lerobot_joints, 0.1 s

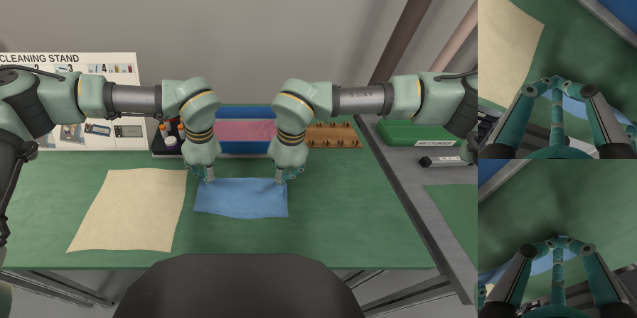R joints 95 29 -103 109 -121 98 20, 465 -121 60, 2 -5 -100, -87 -50 1, 0, tips 0 -5 147, 6 4 146, -8 6 148. L joints 94 25 -101 105 -121 100 19, 471 94 60, 1 5 -100, 86 -50 -2, 0, tips 0 7 146, 6 -1 147, -9 -5 147. Torso joints 355. Base. Head 0 48. Camera 106 0 537, 67 0 -75, 0 -100 0
{"right_j1.pos": 95.2, "right_j2.pos": 29.5, "right_j3.pos": -102.8, "right_j4.pos": 108.8, "right_j5.pos": -120.7, "right_j6.pos": 97.7, "right_j7.pos": 19.5, "right_grip.pos": 0, "right_thumb_x.pos": 0.0, "right_thumb_y.pos": -5.1, "right_thumb_z.pos": 147.2, "right_index_x.pos": 6.1, "right_index_y.pos": 3.8, "right_index_z.pos": 146.5, "right_middle_x.pos": -8.4, "right_middle_y.pos": 6.5, "right_middle_z.pos": 147.7, "left_j1.pos": 93.8, "left_j2.pos": 25.1, "left_j3.pos": -100.9, "left_j4.pos": 105.1, "left_j5.pos": -121.3, "left_j6.pos": 99.9, "left_j7.pos": 18.7, "left_grip.pos": 0, "left_thumb_x.pos": 0.0, "left_thumb_y.pos": 7.0, "left_thumb_z.pos": 146.2, "left_index_x.pos": 6.4, "left_index_y.pos": -1.4, "left_index_z.pos": 147.4, "left_middle_x.pos": -9.3, "left_middle_y.pos": -5.0, "left_middle_z.pos": 147.4, "t1.pos": 354.7, "forward.pos": 0.0, "left.pos": 0.0, "turn_left.pos": 0.0, "pan.pos": -0.1, "tilt.pos": 48.0}

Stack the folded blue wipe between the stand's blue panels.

{"right_j1.pos": 95.6, "right_j2.pos": 29.6, "right_j3.pos": -102.7, "right_j4.pos": 109.4, "right_j5.pos": -120.7, "right_j6.pos": 98.0, "right_j7.pos": 19.9, "right_grip.pos": 8, "right_thumb_x.pos": 0.0, "right_thumb_y.pos": 11.7, "right_thumb_z.pos": 137.5, "right_index_x.pos": -12.5, "right_index_y.pos": -7.4, "right_index_z.pos": 133.0, "right_middle_x.pos": 12.2, "right_middle_y.pos": -7.0, "right_middle_z.pos": 132.9, "left_j1.pos": 94.2, "left_j2.pos": 25.3, "left_j3.pos": -100.8, "left_j4.pos": 105.9, "left_j5.pos": -121.6, "left_j6.pos": 100.1, "left_j7.pos": 19.4, "left_grip.pos": 8, "left_thumb_x.pos": 0.0, "left_thumb_y.pos": -8.1, "left_thumb_z.pos": 137.5, "left_index_x.pos": -15.2, "left_index_y.pos": 9.1, "left_index_z.pos": 131.9, "left_middle_x.pos": 13.0, "left_middle_y.pos": 7.7, "left_middle_z.pos": 132.4, "t1.pos": 354.7, "forward.pos": -0.1, "left.pos": -0.1, "turn_left.pos": 0.0, "pan.pos": 0.0, "tilt.pos": 48.0}
